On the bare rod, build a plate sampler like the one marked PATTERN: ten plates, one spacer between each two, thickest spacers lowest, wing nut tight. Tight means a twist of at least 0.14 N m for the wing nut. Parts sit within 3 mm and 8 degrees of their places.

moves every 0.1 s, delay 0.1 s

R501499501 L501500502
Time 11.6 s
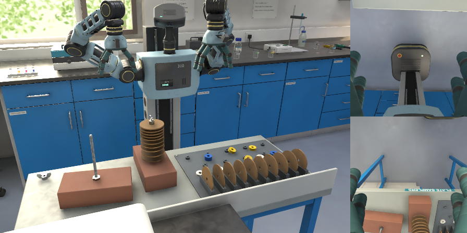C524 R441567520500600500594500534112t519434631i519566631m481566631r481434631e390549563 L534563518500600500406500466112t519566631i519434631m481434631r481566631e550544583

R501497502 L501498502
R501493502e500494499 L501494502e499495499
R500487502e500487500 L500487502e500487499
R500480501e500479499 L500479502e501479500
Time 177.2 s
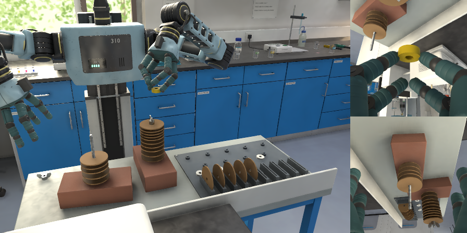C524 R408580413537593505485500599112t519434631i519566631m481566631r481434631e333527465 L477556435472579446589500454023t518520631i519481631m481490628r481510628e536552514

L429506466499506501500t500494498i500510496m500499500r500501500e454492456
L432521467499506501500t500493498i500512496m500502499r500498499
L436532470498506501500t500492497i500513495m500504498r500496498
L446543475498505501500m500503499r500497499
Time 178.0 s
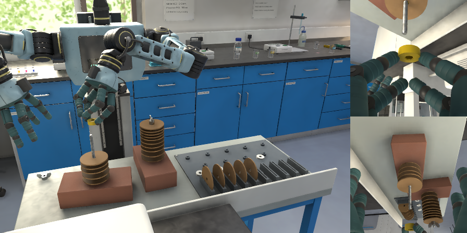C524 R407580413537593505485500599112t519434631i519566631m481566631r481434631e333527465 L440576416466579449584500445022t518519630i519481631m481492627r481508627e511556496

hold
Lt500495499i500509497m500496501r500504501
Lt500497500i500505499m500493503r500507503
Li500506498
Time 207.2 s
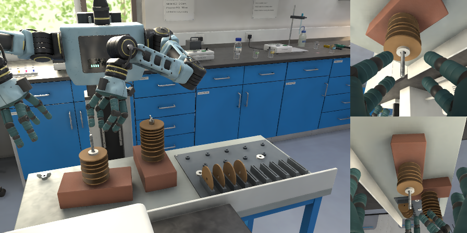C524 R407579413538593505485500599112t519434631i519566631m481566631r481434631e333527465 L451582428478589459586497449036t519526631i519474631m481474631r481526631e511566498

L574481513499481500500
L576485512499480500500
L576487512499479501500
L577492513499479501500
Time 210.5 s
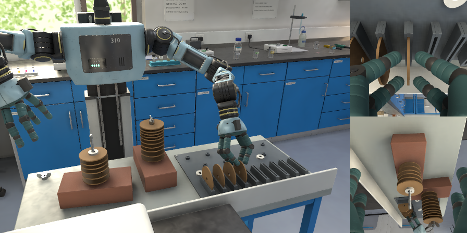C524 R408579413537593505485500599112t519434631i519566631m481566631r481434631e333527465 L546619436517585450595500532014t519514631i519484631m481487631r481514631e542575540

L500502499t500496500i500504500m500505500
Lt500496500i500504500m500505500r500495500
Lt500496500i500504500m500505500r500495500
Lt500496500i500504500m500501500r500501500
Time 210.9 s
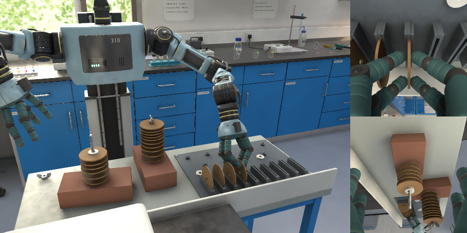C524 R408579413537593505485500599112t519434631i519566631m481566631r481434631e333527465 L547620435517585450595500532005t519509631i519489631m481492631r481509631e542575540

Lt500499500i500499500m500502499r500499499
Lt500496498i500507497m500510495r500490496
L500499501t500490495i500515492m500519490r500481491
L499497501t500486492i500522488m500525485r500476486
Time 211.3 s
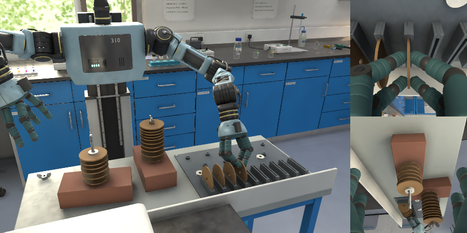C524 R408579413537593505485500599112t519434631i519566631m481566631r481434631e333527465 L547620435517585450595500532000t519508631i519492630m481493631r481508631e542575540

L499487501i500520489m500524486r500477487
L499474501
L497457500i500519490
L491444499499500501500
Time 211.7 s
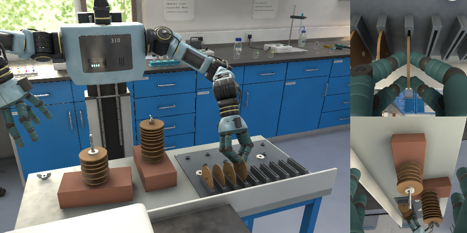C524 R408579413537593505485500599112t519434631i519566631m481566631r481434631e333527465 L546615435517585450595500532000t519506630i519493629m481494631r481507630e542574540

L476440498495497507500
L459443498489494514500
L445450498485492520500
L438455499483491523500
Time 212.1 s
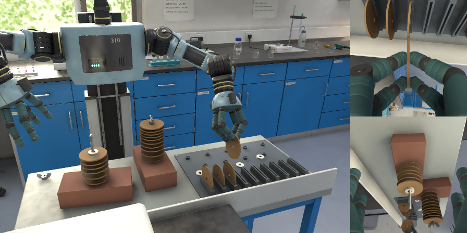C524 R408579413537593505485500599112t519434631i519566631m481566631r481434631e333527465 L534592434509581442592516536000t519506629i519493630m481494631r481507630e544570538

L435459499482491525500
L433462498481491526500
L431466498481490526500
L430469498481490527500
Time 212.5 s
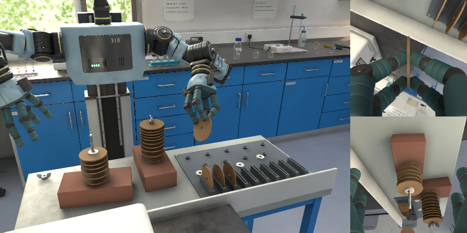C524 R408579413537593505485500599112t519434631i519566631m481566631r481434631e333527465 L511579432496566425578549539000t519506629i519493630m481494631r481507630e541575537

L430475498481490527500
L430482498480490527500
L430490498480490526500
L430495498480490526500
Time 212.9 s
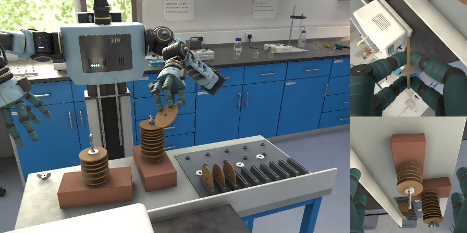C524 R407579413537593505485500599112t519434631i519566631m481566631r481434631e333527465 L490572430489547413556576534000t519506629i519493630m481494631r481507630e535583533

L429500498480490526500
L429504498480490526500
L429508498480490526500
L430512498480490525500e420539515
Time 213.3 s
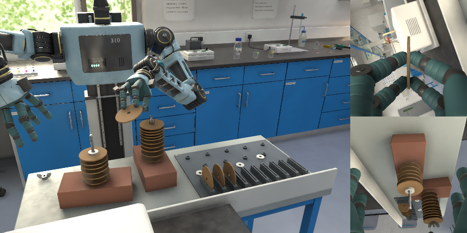C524 R407579413537593505485500599112t519434631i519566631m481566631r481434631e333527465 L465571428490522403526595519000t519506629i519493630m481494631r481507630e516599530

L437521498483492521500e427528519
L447529498488494515500
L465532499493497508500
L481531500
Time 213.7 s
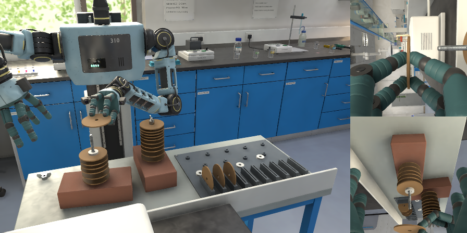C524 R407579413537593505485500599112t519434631i519566631m481566631r481434631e333527465 L445578426498502400501600502000t519506629i519493630m481494631r481507630e490610535

L493522501
Lt500489495m500524486r500477487
hold
hold
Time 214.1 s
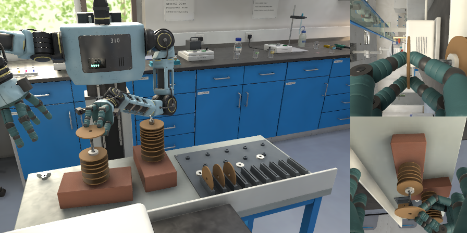C524 R407579413537593505485500599112t519434631i519566631m481566631r481434631e333527465 L441585426498500400500600500000t519506630i519493630m481494631r481507630e485611539

hold
L501501501
L501502501
L501505501
L501507501
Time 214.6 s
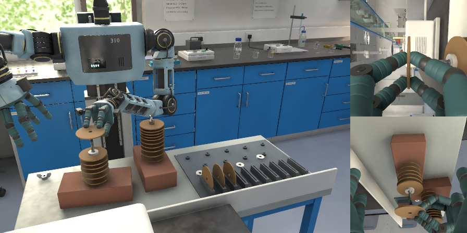C524 R407580413537593505485500599112t519434631i519566631m481566631r481434631e333527465 L441586426498500400500600500000t519507630i519493630m481494631r481507631e485611539

L501509501
L501508501
L500505502
L500502502
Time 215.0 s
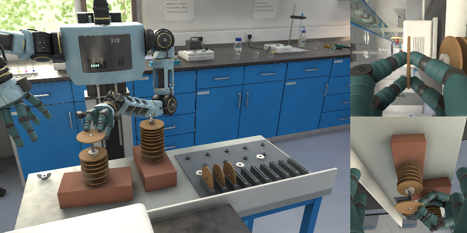C524 R407580413537593505485500599112t519434631i519566631m481566631r481434631e333527465 L441588426498500400500600500000t519507630i519493630m481494631r481507631e485612541

hold
hold
L501503501505500500500
L501506500510500500500
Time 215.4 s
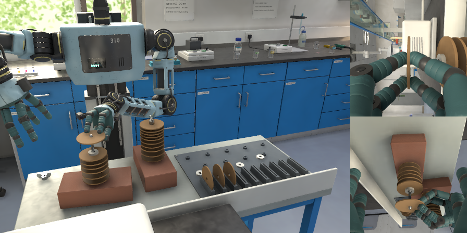C524 R407580413537593505485500599112t519434631i519566631m481566631r481434631e333527465 L441589426498500400500600500000t519507630i519493630m481494631r481507631e485612541

L501509500514500499500
L501511500516500499500
L500511501516501499500
L500510500514501500500
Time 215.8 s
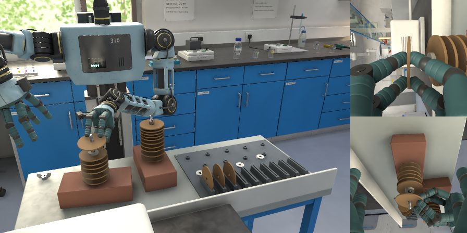C524 R407579413537593505485500599112t519434631i519566631m481566631r481434631e333527465 L442593426498517401501599517000t519507630i519493630m481494631r481507631e485611537

L500506501510500500500
L500503501505500500500
hold
hold
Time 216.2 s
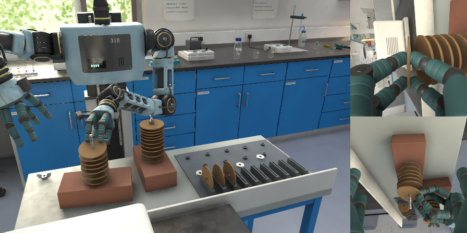C524 R407580413537593505485500599112t519434631i519566631m481566631r481434631e333527465 L441596426497528404501596528000t519507630i519493630m481494631r481507631e484610536

hold
L501497505t500494497i500510495m500513493r500488494
L502494511t500501500i500501500m500501500r500501500e504501502
L502488520t500502500i500498500m500498500r500502500e505502506
L503478529500500499500t500504500i500496500m500496500r500504500e505502508
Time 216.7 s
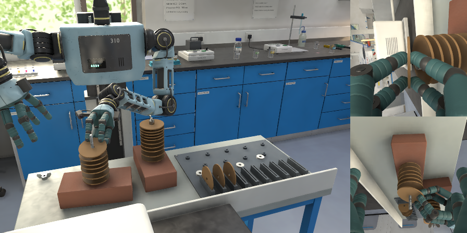C524 R407580413537593506485500599112t519434631i519566631m481566631r481434631e333527465 L441594428497528404501596528001t519509630i519492630m481492631r481510631e485611537

L507463531501501497500t500510500i500489500m500487499r500510499e504499500
L513452527503503493500t500515501i500484501m500482500r500516500
L525454519507507485500t500513501m500486500r500513500
L537463512511510478500
